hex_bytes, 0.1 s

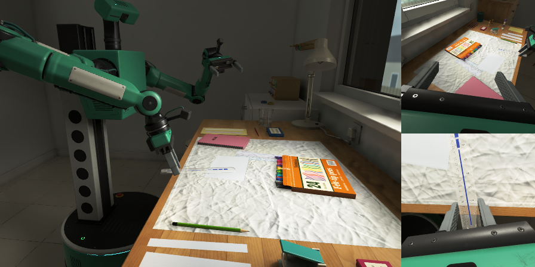R -73 311 728, 36 93 1, 6 -2 -100, 37. L 129 54 1241, 35 36 -86, -94 15 -32, 110. Camera 1102, 0 27 96, 100 0 0

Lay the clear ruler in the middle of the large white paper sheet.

8717E682C8547FE72CAED8008007FF800800800000
